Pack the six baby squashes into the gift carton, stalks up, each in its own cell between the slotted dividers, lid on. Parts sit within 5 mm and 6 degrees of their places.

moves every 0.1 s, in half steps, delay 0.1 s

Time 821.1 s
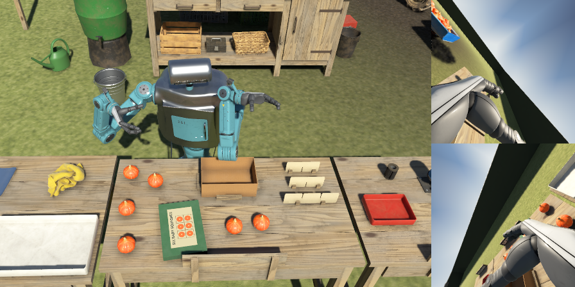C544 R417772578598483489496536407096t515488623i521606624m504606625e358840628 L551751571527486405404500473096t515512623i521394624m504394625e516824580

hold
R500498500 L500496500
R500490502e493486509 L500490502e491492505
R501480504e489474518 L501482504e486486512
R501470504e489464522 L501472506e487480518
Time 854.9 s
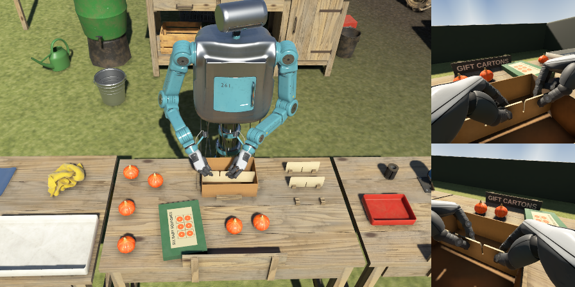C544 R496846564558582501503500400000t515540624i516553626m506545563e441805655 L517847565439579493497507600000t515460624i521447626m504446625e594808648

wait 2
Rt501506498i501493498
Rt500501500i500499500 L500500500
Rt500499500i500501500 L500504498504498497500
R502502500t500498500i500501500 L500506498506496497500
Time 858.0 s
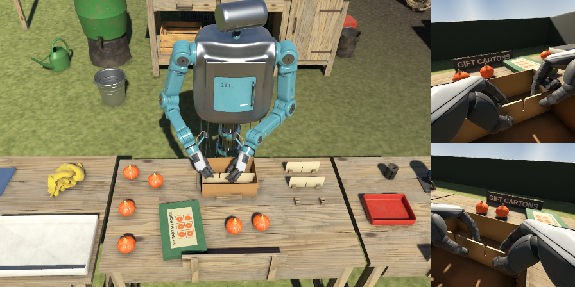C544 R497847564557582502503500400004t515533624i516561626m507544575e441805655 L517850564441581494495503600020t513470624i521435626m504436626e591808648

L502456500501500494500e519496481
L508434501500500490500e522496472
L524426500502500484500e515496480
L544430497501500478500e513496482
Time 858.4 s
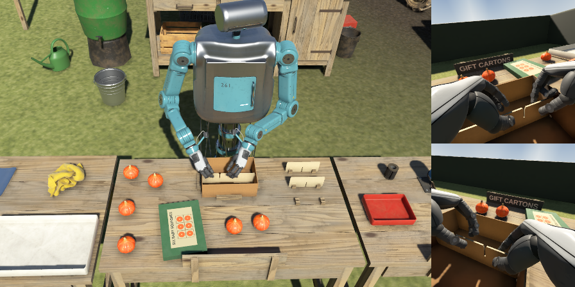C544 R497847564557582502503500400004t515533624i516561626m507544575e441805655 L518841565444583494495503600021t515471624i521435625m504436626e594808645

L570450496502500473500
L594470492502500473500
L606484492502500473500
L610490492502502471500
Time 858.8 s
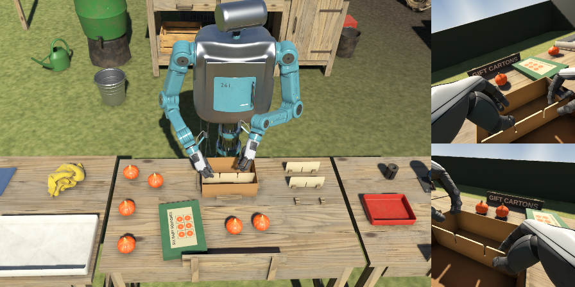C544 R497847564557582502503500400004t515533624i516561626m507544575e441805655 L532830564459591495495503600021t515471624i521435625m504436626e601806641

L610492492502502471500
L610494492502500473500
L612498491502500473500
L612504491504500471500e568462498
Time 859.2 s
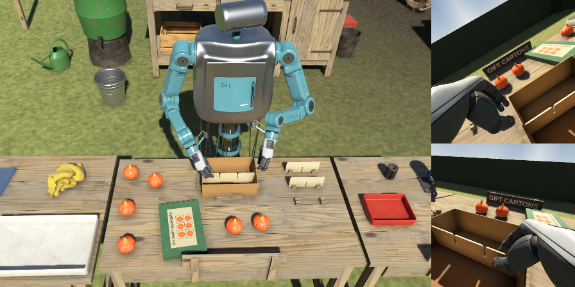C544 R497847564557582502503500400004t515533624i516561626m507544575e441805655 L556829563478597497496502600021t515471624i521435625m504436626e615801640

L610508492504500471500e565460500
L610510492502500471500e559460505
L610512494502500471500
L608512494502500473500
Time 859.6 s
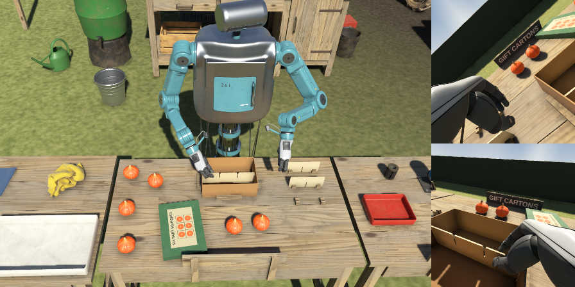C544 R497847564557582502503500400004t515533624i516561626m507544575e441805655 L580830561498600499497501600021t515471624i521435625m504436626e628793641

L594516492501500478500
L576520493501500480500
L548520497
L524516498501500494500
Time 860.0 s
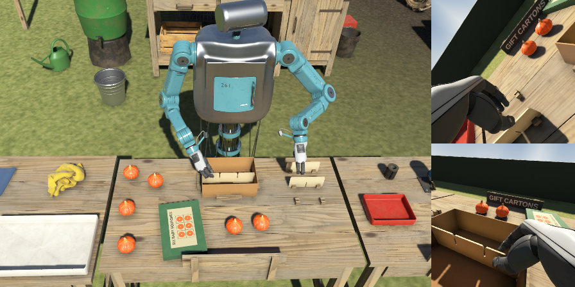C544 R497847564557582502503500400004t515533624i516561626m507544575e441805655 L600833560515599500497500600021t515471624i521435625m504436626e636786643

hold
hold
L498500500
hold
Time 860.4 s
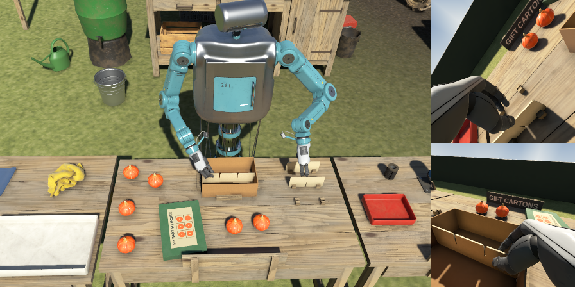C544 R497847564557582502503500400004t515533624i516561626m507544575e441805655 L604835560518598501497500600021t515471624i521435625m504436626e637786644

hold
hold
hold
hold
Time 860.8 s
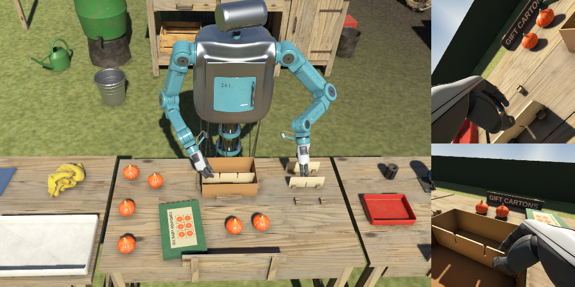C544 R497847564557582502503500400004t515533624i516561626m507544575e441805655 L604836560517598501497500600021t515471624i521435625m504436626e637786644

L502512500
L504526499
L504544499
L506554499
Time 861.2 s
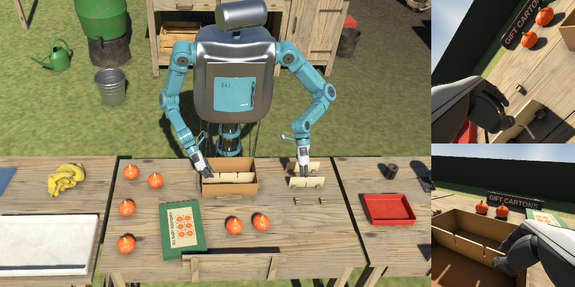C544 R497847564557582502503500400004t515533624i516561626m507544575e441805655 L604838560517598501497500600021t515471624i521435625m504436626e636786644

L504550499
L502538502
L500522500
L500508500498502500500
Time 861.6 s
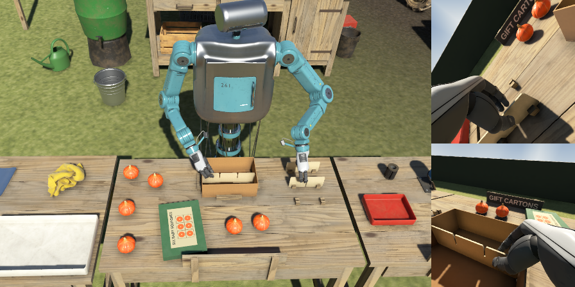C544 R497847564557582502503500400004t515533624i516561626m507544575e441805655 L605848560518598501497500600021t515471624i521435625m504436626e634789646

L500500500
L500500500
hold
hold
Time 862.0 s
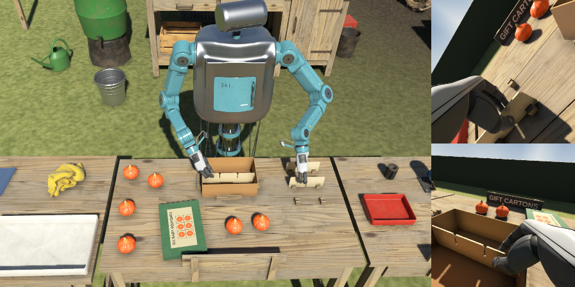C544 R497847564557582502503500400004t515533624i516561626m507544575e441805655 L605849560517598500498501600021t515471624i521435625m504436626e633789646

hold
hold
Lt500495500i500504500m500506500
hold
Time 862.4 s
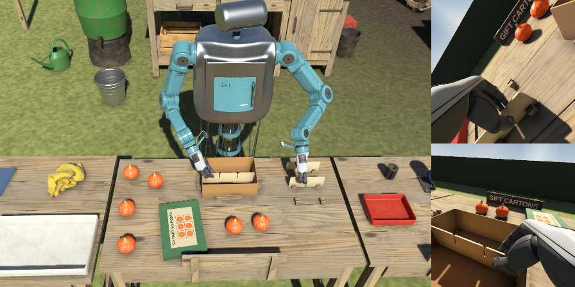C544 R497847564557582502503500400004t515533624i516561626m507544575e441805655 L605849560517598500498501600021t515471624i521435625m504436626e633789646

Lt500495500i500504500
Lt500495500i500504500m500506499
Lt500496500i500504500m500506500
Lt500496500i500504500
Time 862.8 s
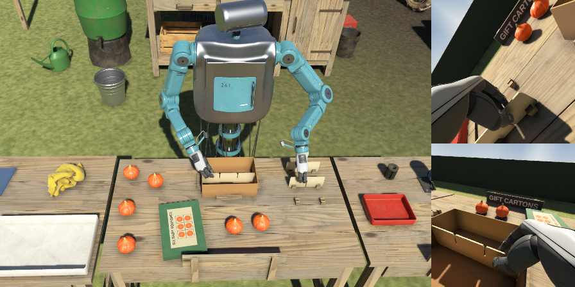C544 R497847564557582502503500400004t515533624i516561626m507544575e441805655 L605849560517598500498501600008t515465624i521440625m504443625e633789646

Lt500495500i500505500m500505500
Lt500495500i500504500
Lt500500499i500505500m500501499
Lt500497499i500503500m500502499
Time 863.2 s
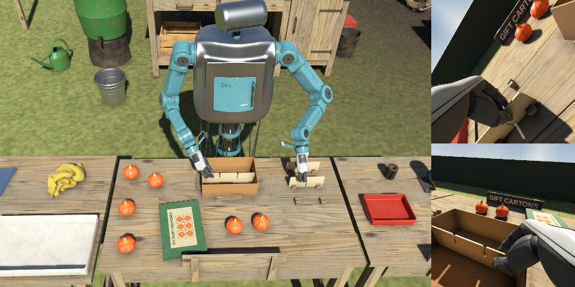C544 R497847564557582502503500400004t515533624i516561626m507544575e441805655 L605849560517598500498501600001t515462625i521445625m504447626e633789646

Lt500493498i500502499m500503498
Lt501489497i500503498m500504498
Lt501487496i500505497m501505498
hold
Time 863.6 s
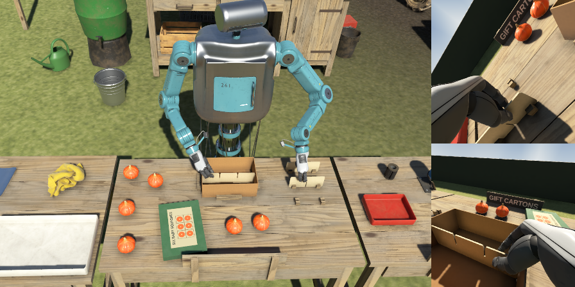C544 R497847564557582502503500400004t515533624i516561626m507544575e441805655 L605849560517598500498501600000t515461625i521447625m504447626e633789646

L500494500i499505498
L500486500
L498470500
L496452501
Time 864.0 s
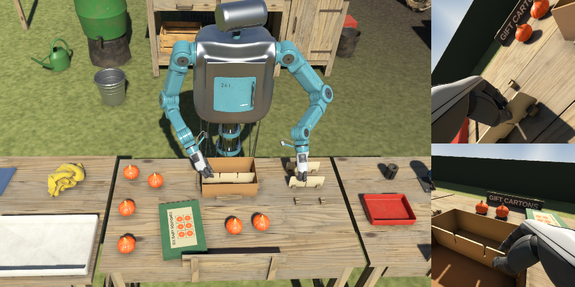C544 R497847564557582502503500400004t515533624i516561626m507544575e441805655 L605848560517598500498501600000t515460624i521447625m505447626e634789646

L486440502502506500500e520478487
L472440502502516500500
L454446503500526500500
L438454505500532500500
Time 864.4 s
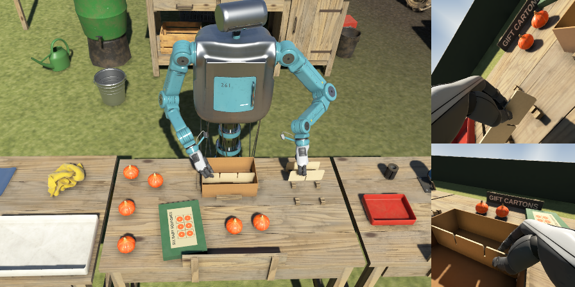C544 R497847564557582502503500400004t515533624i516561626m507544575e441805655 L602837560518598499503500600000t515460624i521446625m505447626e637785644

L428458507500538500500
L424460507500540500500
L426462507500540500500
L426464507500540500500
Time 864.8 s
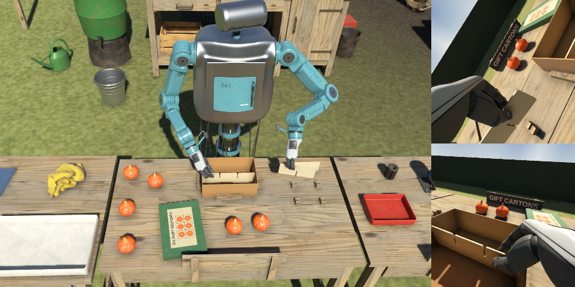C544 R497847564557582502503500400004t515533624i516561626m507544575e441805655 L588827561517598494529500596000t515460624i521446625m505447626e637784639

L425470509500540502500
L421478512500538502500
L420488516502538500500
L420496518500540500500
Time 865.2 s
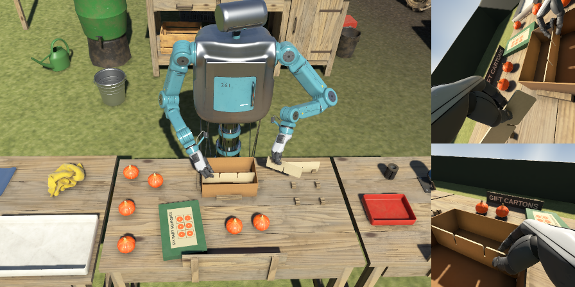C544 R497847564557582502503500400004t515533624i516561626m507544575e441805655 L572821563515598490554501584000t515460624i521446625m505447626e634785632

L420502520500540502500
L418504520500540502500
L418504520500540500500
L418504520500540500500
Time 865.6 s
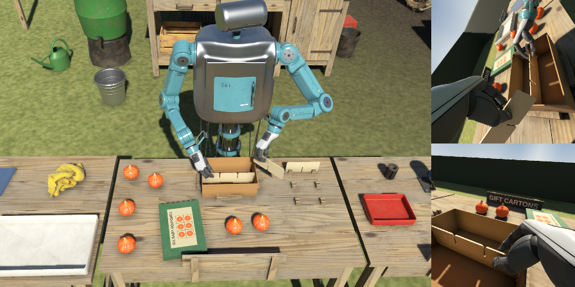C544 R497847564557582502503500400004t515533624i516561626m507544575e441805655 L552821567511598486578500562000t515460624i521446625m505447626e626789624

L418502518500538500500
L418502518500538500500
L424504519500536502500
L436504518500532502500
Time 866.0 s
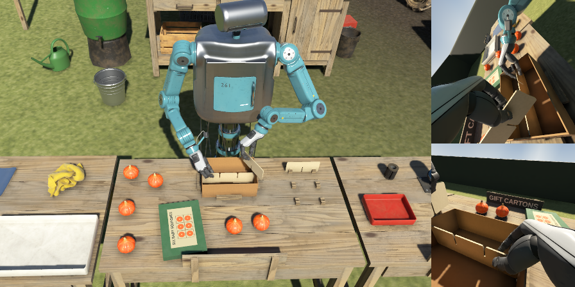C544 R497847564557582502503500400004t515533624i516561626m507544575e441805655 L537822570508598483591500541000t515460624i521446625m505447626e618791618

L455502513502522500500
L475500506500514500500
L488500502
hold
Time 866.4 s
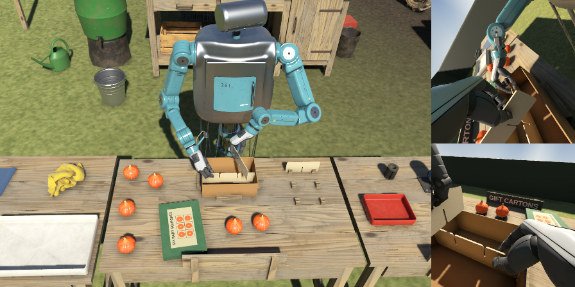C544 R497847564557582502503500400004t515533624i516561626m507544575e441805655 L527822572505598483597500525000t515460624i521446625m505447626e612792613

hold
hold
L500504500500506502500
L502510502498512502500
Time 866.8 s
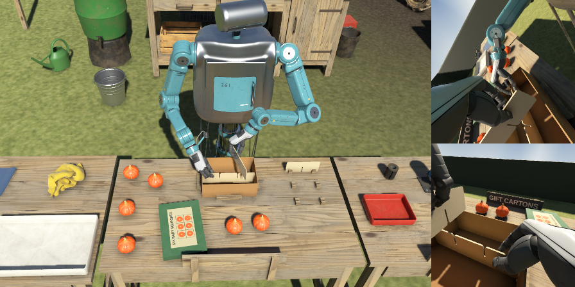C544 R497847564557582502503500400004t515533624i516561626m507544575e441805655 L526822573504598482597501524000t515460624i521446625m505447626e612792613

L502518502496516503500
L503526504496520503500
L504532501496524503500
L508534499498526500500t501490497m500506497
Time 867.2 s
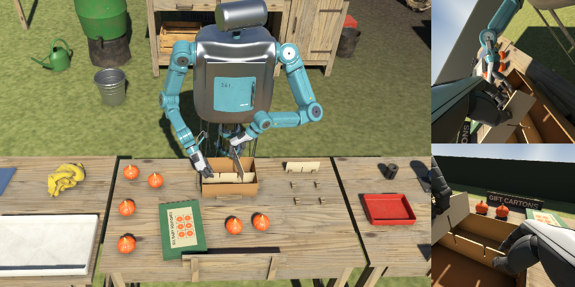C544 R497847564557582502503500400004t515533624i516561626m507544575e441805655 L527826573500598480599503511000t515460624i521446625m505447626e614791613

L508538501500526500500
L506542501500522500500
L504544501500512500500
L502542500
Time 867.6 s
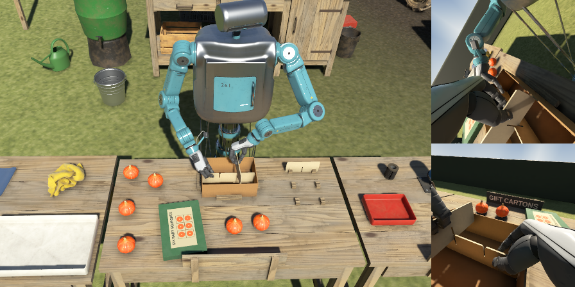C544 R497847564557582502503500400004t515533624i516561626m507544575e441805655 L528835573496598480600503495000t516460625i521446625m504448626e616790613

L500538500
L500534500
L500534500
L500534500
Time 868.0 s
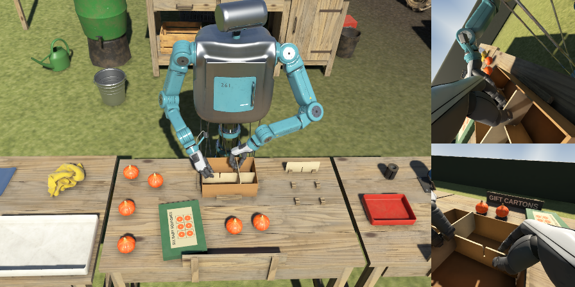C544 R497847564557582502503500400004t515533624i516561626m507544575e441805655 L528842573496598480600503494000t516460625i521446625m504448626e615791614

L500530500
L500522500
L500512500
L500506500
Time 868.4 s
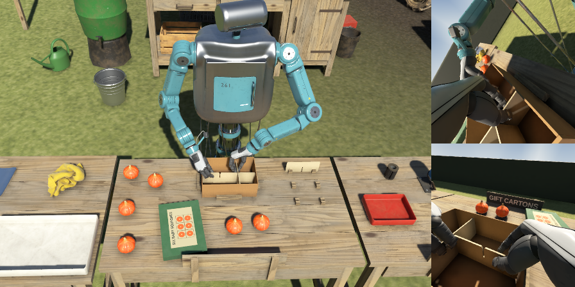C544 R497847564557582502503500400004t515533624i516561626m507544575e441805655 L528848573496598480600503494000t516460625i521446625m504448626e614792616

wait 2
Lt500502499i499497500m500497500
Lt501502499m501497500
hold
Lt502503500i499497500m501497500
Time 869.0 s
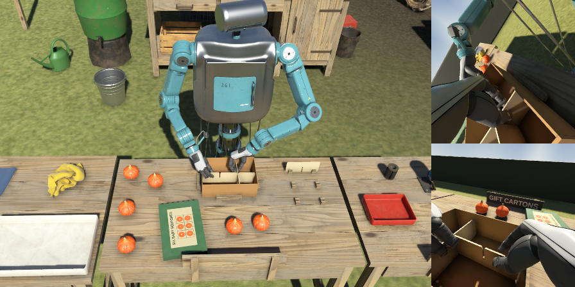C544 R497847564557582502503500400004t515533624i516561626m507544575e441805655 L528848573496598480600503494002t516461624i520444625m504446626e614793616

Lt499506501i500497500m500497500
Lt498506501i501497500m499497500
Lt497506501i501497500m499497500
Lt497506500i501497500m499497500
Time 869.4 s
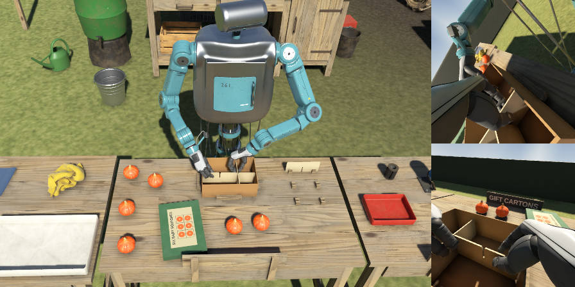C544 R497847564557582502503500400004t515533624i516561626m507544575e441805655 L528848573496598480600503494010t516466624i520441625m505443625e614793616

Lt498505500m500497500
Li501497501m500497500
Li501496501m500497500
Lm500497500
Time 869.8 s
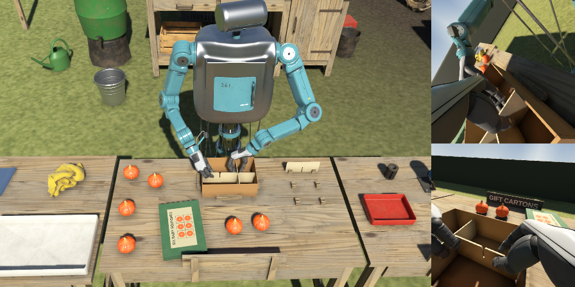C544 R497847564557582502503500400004t515533624i516561626m507544575e441805655 L528848573496598480600503494019t513472625i521438625m504439625e614793616

Lm500497500
R500494500t500496500i499504500 L500494500t502499500i500500499
R498484500 L500486500
R496464501t500496500 L500470500500496500500
